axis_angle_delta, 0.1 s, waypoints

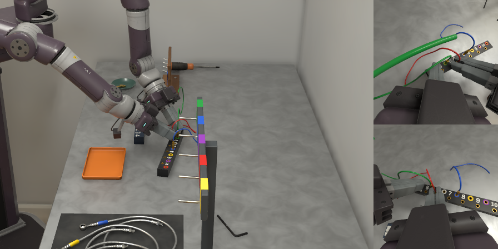R 533 334 48, 37 71 -60, 89 -46 0, 6. L 509 385 43, 72 4 -69, 5 -100 -1, 0. Camera 1763 -720 952, -65 59 -47, 67 75 2

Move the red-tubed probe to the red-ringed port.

right position: 0.1 0.1 1.4; rotation: -0.85 0.52 -0.10 0.4; gripper: 0.0
left position: -0.3 -0.3 -1.2; rotation: -0.42 0.91 0.08 1.3
